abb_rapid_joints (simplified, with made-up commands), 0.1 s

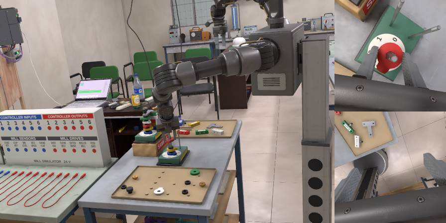R joints -27 140 34 100 -77 42 131, 469 -425 488, 0 0 -100, 0 -100 0, 110. L joints 87 42 -114 101 -39 -5 -95, 547 211 126, 20 -38 -90, -87 -49 2, 41. Torso joints 832. Base. Camera -280 1692 746, 47 -84 -27, -88 -45 -12
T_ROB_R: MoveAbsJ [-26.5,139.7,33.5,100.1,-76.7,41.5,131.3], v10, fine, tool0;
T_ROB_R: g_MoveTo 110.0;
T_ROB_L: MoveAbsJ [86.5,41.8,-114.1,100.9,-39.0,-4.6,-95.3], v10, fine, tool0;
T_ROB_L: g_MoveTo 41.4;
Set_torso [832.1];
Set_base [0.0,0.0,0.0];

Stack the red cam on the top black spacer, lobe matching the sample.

T_ROB_R: MoveAbsJ [-26.4,139.8,33.5,100.0,-76.9,41.7,131.1], v10, fine, tool0;
T_ROB_L: MoveAbsJ [84.5,41.0,-115.9,99.0,-35.8,-5.3,-96.9], v150, fine, tool0;
T_ROB_L: g_MoveTo 26.2;
Set_torso [830.7];
